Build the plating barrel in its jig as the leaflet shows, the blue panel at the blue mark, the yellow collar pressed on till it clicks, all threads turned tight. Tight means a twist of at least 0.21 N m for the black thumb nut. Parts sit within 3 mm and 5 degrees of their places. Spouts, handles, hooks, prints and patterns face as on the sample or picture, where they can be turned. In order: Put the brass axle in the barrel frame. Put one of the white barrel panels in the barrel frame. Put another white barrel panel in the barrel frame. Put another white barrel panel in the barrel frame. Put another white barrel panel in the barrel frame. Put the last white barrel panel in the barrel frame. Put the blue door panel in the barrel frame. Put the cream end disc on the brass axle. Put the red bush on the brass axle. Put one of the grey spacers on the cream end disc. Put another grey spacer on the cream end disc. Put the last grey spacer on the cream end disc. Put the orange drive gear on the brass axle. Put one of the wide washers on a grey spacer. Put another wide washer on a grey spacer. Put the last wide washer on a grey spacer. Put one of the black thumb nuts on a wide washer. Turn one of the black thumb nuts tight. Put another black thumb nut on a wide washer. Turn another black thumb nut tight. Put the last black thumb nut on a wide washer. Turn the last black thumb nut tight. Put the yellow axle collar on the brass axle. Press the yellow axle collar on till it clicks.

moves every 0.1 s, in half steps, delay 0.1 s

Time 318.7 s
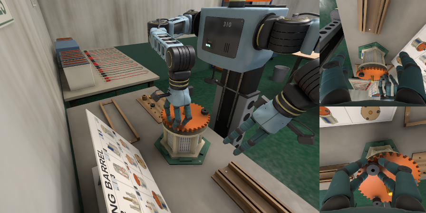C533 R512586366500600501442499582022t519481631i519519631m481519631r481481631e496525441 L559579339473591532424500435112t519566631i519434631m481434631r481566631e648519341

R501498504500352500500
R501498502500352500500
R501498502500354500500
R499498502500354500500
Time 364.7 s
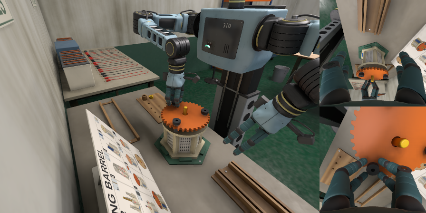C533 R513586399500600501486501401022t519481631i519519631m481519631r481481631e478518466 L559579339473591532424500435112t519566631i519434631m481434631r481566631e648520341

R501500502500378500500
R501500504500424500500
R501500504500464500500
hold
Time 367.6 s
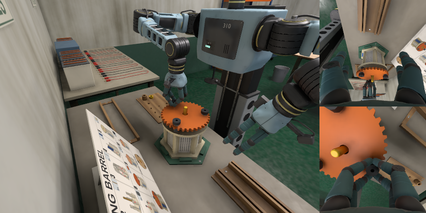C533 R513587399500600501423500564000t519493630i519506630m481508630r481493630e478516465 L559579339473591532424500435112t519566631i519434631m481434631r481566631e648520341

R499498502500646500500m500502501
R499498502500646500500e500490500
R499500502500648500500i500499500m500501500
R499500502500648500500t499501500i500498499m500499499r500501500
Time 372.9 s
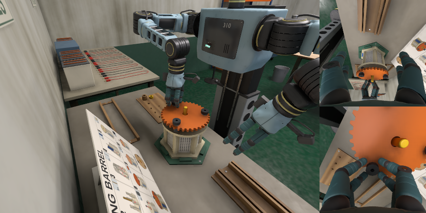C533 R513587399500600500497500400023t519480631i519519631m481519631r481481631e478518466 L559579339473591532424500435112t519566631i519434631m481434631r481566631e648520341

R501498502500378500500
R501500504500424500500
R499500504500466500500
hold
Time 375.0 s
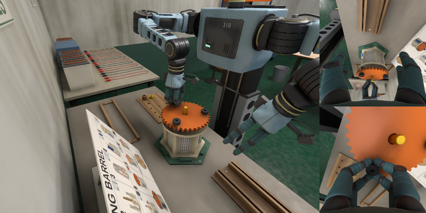C533 R513587399501600501437501422000t519493629i519507629m481507629r481494629e478517465 L559579339473591532424500435112t519566631i519434631m481434631r481566631e648520341

R499496502499648502500t499511495i500485492r500514493
R499496502498648501500i500486493m500487493
R499496502498648499500t499510496i500487493
R499496502498646499500t499509496i500487494m500488494r500513494
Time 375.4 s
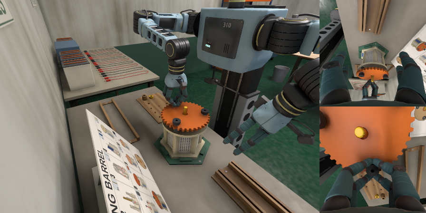C533 R513587399500600501400500506000t519493629i519507629m481507629r481494629e478517466 L559579339473591532424500435112t519566631i519434631m481434631r481566631e648520341

R499496502500646500500t499508496i500488494r500512494e503490497
R499496502500646500500t499508497i500489495m500490495r500511495 Le498498499
R499496502500648500500t499507497i500490496m500491496r500510496
R499496502499648502500t499506497i500491496m500492496r500509496
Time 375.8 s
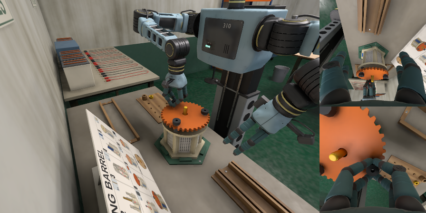C533 R513587399501600501430500571000t519493630i519507629m481507629r481494629e478516465 L559579339473591532424500435112t519566631i519434631m481434631r481566631e648520341

R499498502499648502500t499505498i500492497m500493497r500507497
R499498502500646500500t500504498i500494497m500494497r500506497
R499498502500646500500i500495498m500495498r500504498
R499498502500646500500t500503499i500496498m500496499r500503499
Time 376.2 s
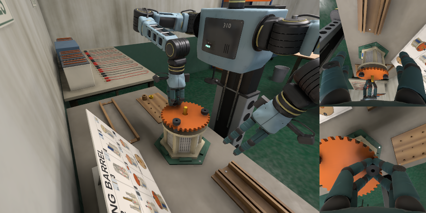C533 R513587399501600500506500600000t519493630i519508630m481508629r481494629e478515465 L559579339473591532424500435112t519566631i519434631m481434631r481566631e648520341

R499498502500648500500
R499498504500648500500m500496498r500503499
R499498504500648500500t499502499i500496498m500497498r500502499
R499498504500646500500i500497499m500498499r500501500
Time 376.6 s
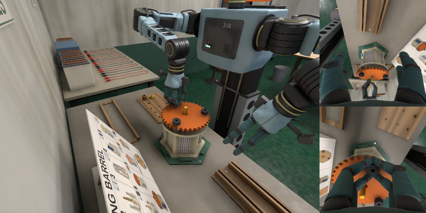C533 R513587399501600500578499562000t519493630i519508630m481508630r481494630e478515465 L559579339473591532424500435112t519566631i519434631m481434631r481566631e648520341

R501498502500646500500t499501500i500498499m500499499
R501498502500646500500e503486497
R501498502500648500500m500498499
R501498502500648500500m500499499r500499500
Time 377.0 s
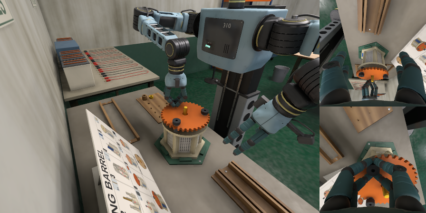C533 R513587399500600500599500483000t519492631i519509630m481509629r481494630e479513465 L559579339473591532424500435112t519566631i519434631m481434631r481566631e648520341

R501498502500640500500t500501499i500499499
R499498502500600500500t500500499m500501500r500498500
Ri501500500
R499498502500520500500t499502499i500497499m500497499r500502499
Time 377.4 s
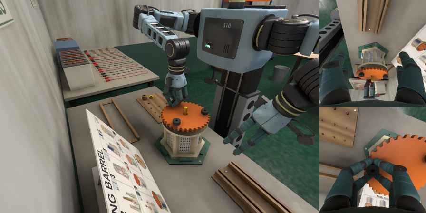C533 R513587399500600501570500428001t519492630i519509630m481509629r481492630e479512465 L559579339473591532424500435112t519566631i519434631m481434631r481566631e648520341

Rt499506498i500492497m500492497r500507497
Rt499509496i500486493m500487494r500513494
hold
Rt500504498i500494497m500494497r500506497
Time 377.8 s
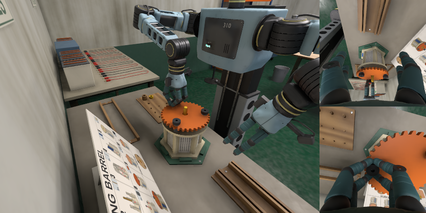C533 R513587399500600501568500427000t519492630i519509630m481508629r481493630e479512465 L559579339473591532424500435112t519566631i519434631m481434631r481566631e648520341

Rt500499500i500501500m500501500r500499500
R499498502500498500500t500497500i500503500m500503500r500497500
Rt500495500i500505500m500505500r500495500
R501498502500496500500t499490501i500509501m500510501r500490501
R501498502498494499500t499489501i500511501m500512502r500488501
R501498502498468499500i500511501m500507501r500490501
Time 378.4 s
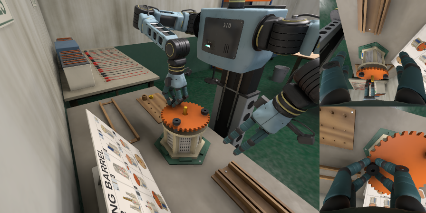C533 R513587399500600501569500428016t519484631i519516630m481516630r481485630e479512465 L559579339473591532424500435112t519566631i519434631m481434631r481566631e648520341

R501500504500426500500t500497501i500505501m500503501r500496501
R501500504500386500500i500500501
R501500504500362500500i500498500
R499498502500356500500i500498500
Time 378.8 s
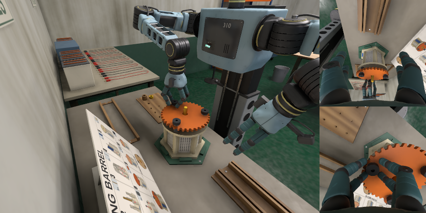C533 R513587399500600500598500482023t519481631i519520631m481519631r481481631e479513465 L559579339473591532424500435112t519566631i519434631m481434631r481566631e648520341

R499498502500352500500
R501498502500352500500
R501500502500352500500
R501500502500352500500
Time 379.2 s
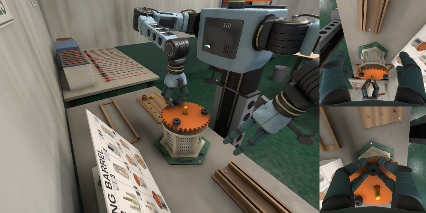C533 R513587399501600501585499553022t519481632i519519631m481519631r481481631e478515465 L559579339473591532424500435112t519566631i519434631m481434631r481566631e648520341

R501500502500352500500
R501500502500352500500e501502498
R501500502498354499500
R501500502498354499500t500500499
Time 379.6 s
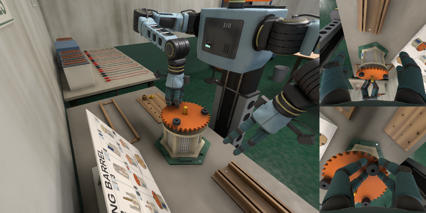C533 R513587399501600501506499600022t519481631i519519631m481519631r481481631e478516465 L559579339473591532424500435112t519566631i519434631m481434631r481566631e648520341

R501498502498352499500
R499498502499352502500
R499498504500352500500
R501500504500352500500
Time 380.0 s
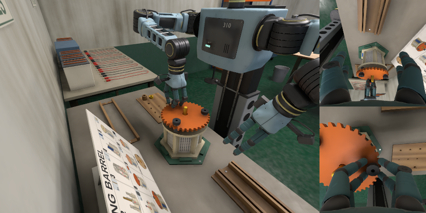C533 R513587399500600501429500571022t519481631i519519631m481519631r481481631e478516465 L559579339473591532424500435112t519566631i519434631m481434631r481566631e648520341

R501500504500352500500t500500501
R501500502498352499500
R499498502500354500500
R499498502500354500500e500500500
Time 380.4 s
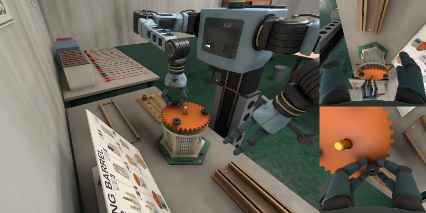C533 R513587399500600501400500504022t519481631i519519631m481519631r481481631e478517466 L559579339473591532424500435112t519566631i519434631m481434631r481566631e648520341

R501498502500352500500
R501500502500352500500
R501500502500352500500
R501500504500352500500
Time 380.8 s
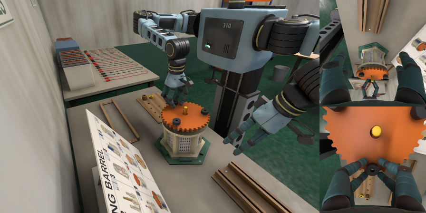C533 R513587399500600501430501428022t519481631i519519631m481519631r481481631e478518465 L559579339473591532424500435112t519566631i519434631m481434631r481566631e648520341

R499498504500352500500
R499498502500352500500
R499500502500354500500
R501500502500378500500e500496500
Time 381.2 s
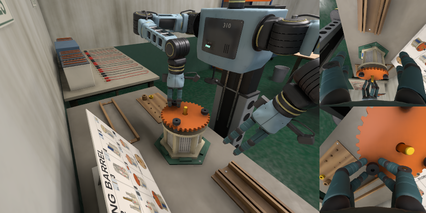C533 R513587399500600501507501400022t519481631i519519631m481519631r481481631e478518466 L559579339473591532424500435112t519566631i519434631m481434631r481566631e648520341

R501500502500422500500
hold
hold
hold
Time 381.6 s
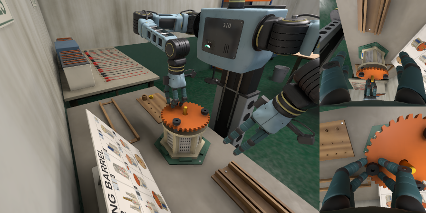C533 R513587399500600501540500409022t519481631i519519631m481519631r481481631e478518466 L559579339473591532424500435112t519566631i519434631m481434631r481566631e648520341

hold
Rt500506500i500495500m500496500r500505500
R501498502500502500500
Rt500506500i500495500m500496500r500506500
Rt500501499i500495500m500496500r500506500
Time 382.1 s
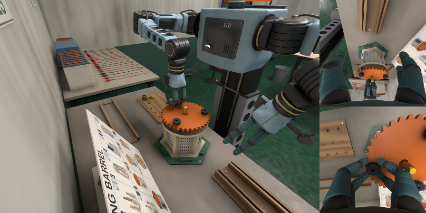C533 R513587399500600501540501408013t519486632i519515631m481516631r481485631e478518465 L559579339473591532424500435112t519566631i519434631m481434631r481566631e648520341

R501500502500502500500i500495500m500496500r500505500
R501500502500504500500m500496500
R501500504500508500500t500502500i500499500m500499500
R501500502498520499500t500510496i500489494m500489495r500512494
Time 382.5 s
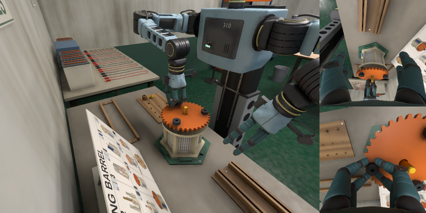C533 R513587399500600501538501407010t519485631i519511631m481512631r481489631e478518465 L559579339473591532424500435112t519566631i519434631m481434631r481566631e648520341

R501500502498556499500t500520491i500474485m500476486r500527484
R501498502500598500500t500526485i500464473m500465475r500537472
R501496502500628500500t500520489i500470479m500472481r500531478
R501494502500642500500t499515492i500474482m500476484r500527481
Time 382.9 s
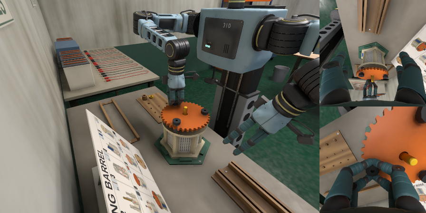C533 R513588399500600501494501400000t520497626i519503627m481503627r481497628e478518465 L559579339473591532424500435112t519566631i519434631m481434631r481566631e648520341

R501494502498646499500t499512494i500477485m500479487r500524484
R501494502498646499500t499511495i500479487m500481489r500522486
R501494502500646500500t499510495i500481488m500483490r500520487e500494500
R501496502500646500500t499509496i500483490m500485492r500518489
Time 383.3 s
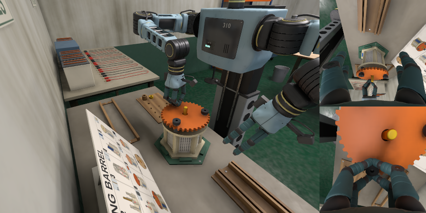C533 R513588399501600500422501437000t520496627i519503628m481503627r481497629e478518466 L559579339473591532424500435112t519566631i519434631m481434631r481566631e648520341

R501496502500648500500t499507497i500486492m500488493r500515491
R501496502500648500500t499505498i500488494m500490495r500513493
R501496502500648500500t499504499i500490495m500492496r500510495e503490497
R501496502500646500500t499503499i500492496m500494497r500508496
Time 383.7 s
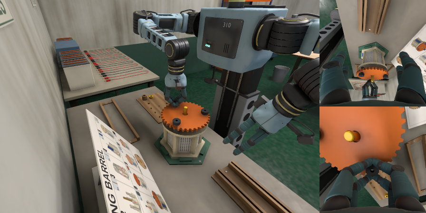C533 R513587399501600501401501516000t520495628i519504629m481504628r481496629e478517466 L559579339473591532424500435112t519566631i519434631m481434631r481566631e648520341

R502496501499646502500t499502500i500494497m500496498r500507497
R502498501500646500500t499501500i500496498m500498499r500504498
R500498500500646500500t499500501i500498499m500499500r500502499
R499498502500648500500t499499501i500499500m500500501r500501500
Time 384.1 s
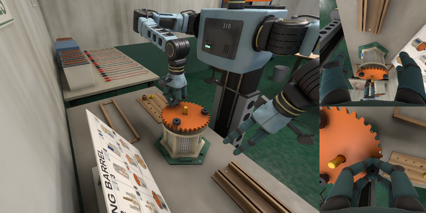C533 R513587399501600500454500589000t519494629i519505629m481506629r481496629e478516465 L559579339473591532424500435112t519566631i519434631m481434631r481566631e648520341

R499498502500648500500t499498501i500500501m500501501r500499500
R499498502500648500500i500501500
R499498502500648500500i500502500r500497500
R499500502500648500500i500501501m500501501r500499501
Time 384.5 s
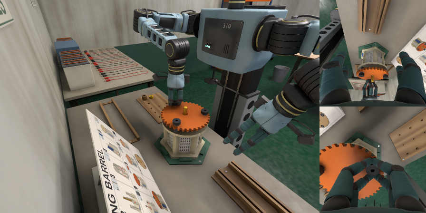C533 R513587399501600500526500597000t519492630i519504629m481507630r481497629e478516465 L559579339473591532424500435112t519566631i519434631m481434631r481566631e648520341

R499498502500648500500i500503501
R499498502500648500500r500497502e503488495
R499498502500648500500t500500501i500505502r500495502
R499500502500640500500m500499500
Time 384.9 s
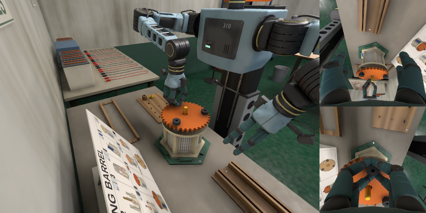C533 R513587399500600500589500546000t519491631i519503629m481510631r481500629e479514465 L559579339473591532424500435112t519566631i519434631m481434631r481566631e648520341

R499500502500602500500t500501500
R499500502500558500500
hold
hold
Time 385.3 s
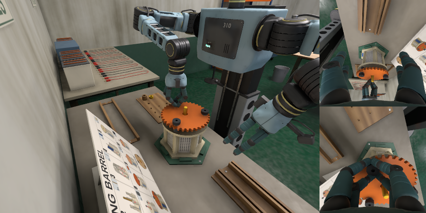C533 R513587399500600501600500504000t519490631i519502629m481511631r481500629e479514465 L559579339473591532424500435112t519566631i519434631m481434631r481566631e648520341

hold
hold
hold
Rt500501500i500503501m500499500r500497501
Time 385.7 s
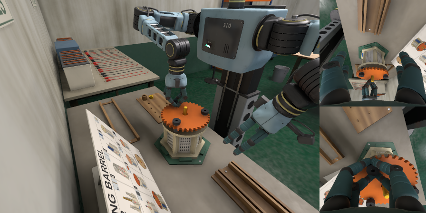C533 R513587399500600501600500503000t519490631i519503629m481511631r481500629e479514465 L559579339473591532424500435112t519566631i519434631m481434631r481566631e648520341

Rt500499500i500499500m500501500r500501500
R499500502500504500500t500498500i500502500m500502500r500498500
Rt500495500i500505500m500505500r500495500
Rt500489500i500515501m500512500r500482501
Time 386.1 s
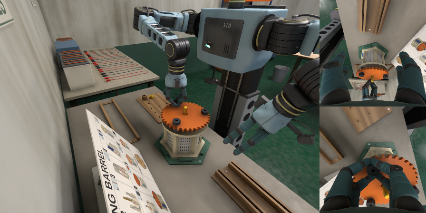C533 R513587399500600501600500502000t519489631i519502629m481511630r481500628e479514465 L559579339473591532424500435112t519566631i519434631m481434631r481566631e648520341

Rt500480500i500527501m500521500r500470501
Rt500484500i500532502m500523501r500465502
R501494502t500494500i500535502m500523501r500462502
R504478501500500500500t500501500i500523501m500511500r500484501
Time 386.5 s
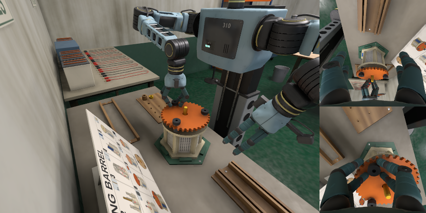C533 R513587399500600501600500502044t519472631i519532630m481534631r481467629e479514465 L559579339473591532424500435112t519566631i519434631m481434631r481566631e648520341

R503460505500500500500i500502501m500497500r500501501
R493440527500508500500i500492501m500492501r500508502
R482438555500518500500m500492501
R471464588500530500500
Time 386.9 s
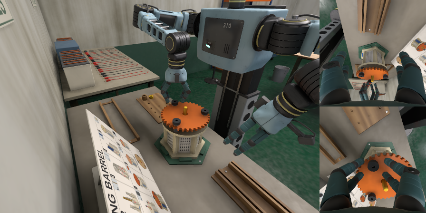C533 R512579402500600500600500498039t519473631i519529631m481529631r481472631e478510469 L559579339473591532424500435112t519566631i519434631m481434631r481566631e648520341

R462502614500536500500i500497500m500497500r500502500
R459532628500540500500
R455548633501542498500
R457554634502544499500
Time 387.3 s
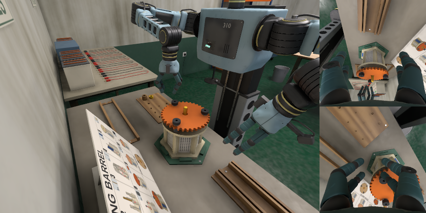C533 R505582421500600499597500477037t519474631i519527631m481526631r481473631e473510489 L559579339473591532424500435112t519566631i519434631m481434631r481566631e648520341

R457556634502546499500
R457556634502548501500e519526641
R457556634502548501500e533526643
R459556634502548501500
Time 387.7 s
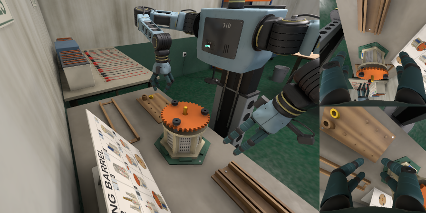C533 R498591442500600500588500452037t519474631i519527631m481526631r481473631e476515513 L559579339473591532424500435112t519566631i519434631m481434631r481566631e648520341

R459554634502548501500
R457556634502548501500
R458556632502546501500
R460560632502544501500
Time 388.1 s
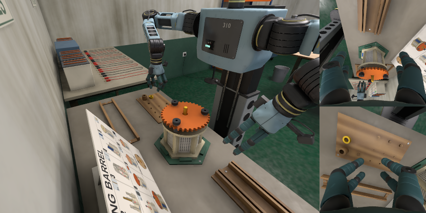C533 R491600464501600500572499430037t519474631i519526631m481526631r481473631e488521537 L559579339473591532424500435112t519566631i519434631m481434631r481566631e648520341

R465562629502540501500
R475572620502536501500
R488580604502530501500
R499576574502522501500
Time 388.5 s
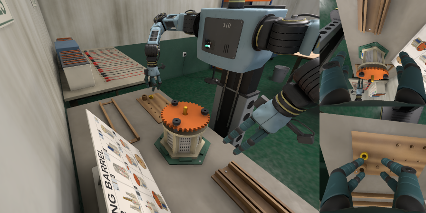C533 R486611483501600499555499417037t519474631i519526631m481526631r481473631e505526551 L559579339473591532424500435112t519566631i519434631m481434631r481566631e647520341

R505562543
R506538518
R505520505
hold
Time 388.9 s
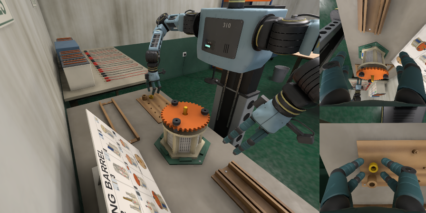C533 R487619489501600500551500414037t519474631i519526631m481526631r481473631e506526552 L559579339473591532424500435112t519566631i519434631m481434631r481566631e647520341

hold
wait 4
R501498498
hold
hold
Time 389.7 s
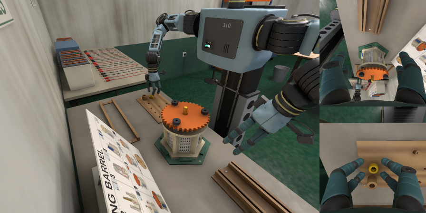C533 R487620488501600500551500414037t519474631i519526631m481526631r481473631e505526551 L559579339473591532424500435112t519566631i519434631m481434631r481566631e647520341

hold
R501516498499502502500
R501530496
R501542496
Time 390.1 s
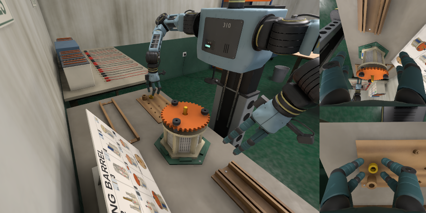C533 R487622488500600500550500414037t519474631i519526631m481526631r481473631e504526550 L559579339473591532424500435112t519566631i519434631m481434631r481566631e647520341

R501540498
R500528500
hold
hold
